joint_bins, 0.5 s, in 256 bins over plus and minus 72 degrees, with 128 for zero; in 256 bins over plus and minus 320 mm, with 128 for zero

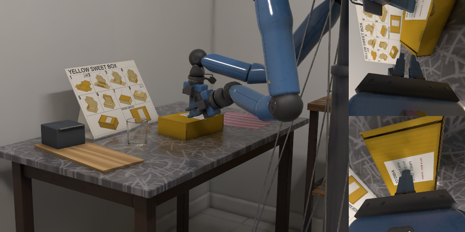R joints -27 28 76 0 -99 -66, 558 28 832, 7 4 -100, -100 -5 -7, 0. L joints -23 -26 121 -36 -40 131, 456 149 866, 89 3 -45, -45 -2 -89, 16. Torso joints 654. Base. Camera -893 1571 1271, 70 -69 -21, -70 -71 1

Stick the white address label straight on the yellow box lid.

125 120 145 128 120 131 0 139 124 135 142 131 111 44 128 128 128 128
